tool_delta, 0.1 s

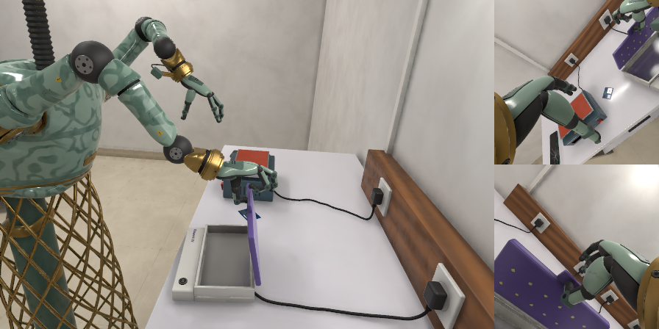R 43 342 607, 47 88 1, 88 -47 2, 32, tips 13 9 91, 13 70 92, 5 36 63. L -116 247 873, 0 100 0, -100 0 8, 81, tips 13 10 103, 18 -89 104, 3 -89 105. Camera 523, 2 40 92, 100 -4 0

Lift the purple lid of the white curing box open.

R500535519512500500499t500500499i500500500m500500500 L500499500
